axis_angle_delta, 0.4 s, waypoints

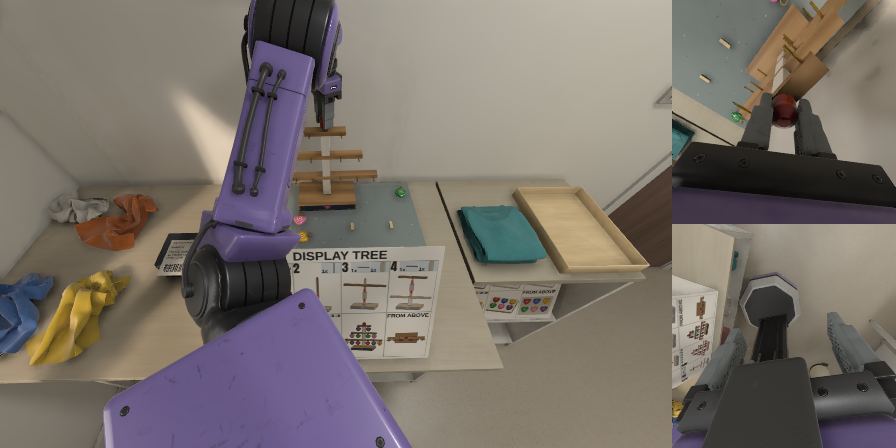R 385 -177 391, 0 0 -100, 0 -100 0, 94. L 429 651 317, 0 0 -100, 0 100 0, 28. Base. Head 57 52. Camera 91 64 710, 34 52 -78, 84 -54 0

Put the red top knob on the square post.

right position: 0.0 -0.1 0.0
left position: 0.0 0.0 -0.8; rotation: 0.00 0.00 -1.00 30.1; gripper: 0.0
base: 0.0 0.0 0.0
